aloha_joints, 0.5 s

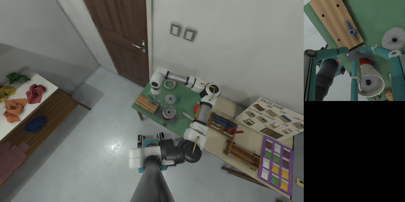R joints 99 37 -91 103 -85 91 -20, 481 -78 213, -1 0 -100, -9 -100 0, 32, tips 0 -23 199, 19 11 200, -19 11 199. Torso joints 317. Base. Camera 90 -12 1079, 39 -3 -92, -9 -100 0
[1.732, 0.653, -1.596, 1.791, -1.481, 1.597, -0.343, 0.18, 0.000, -0.023, 0.199, 0.019, 0.011, 0.200, -0.019, 0.011, 0.199, 0.317, 0.000, 0.000, 0.000]

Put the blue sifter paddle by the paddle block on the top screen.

[1.599, 0.572, -1.671, 1.695, -1.623, 1.459, -0.362, 0.18, 0.000, -0.022, 0.200, 0.019, 0.011, 0.199, -0.019, 0.011, 0.199, 0.318, 0.000, 0.000, 0.000]
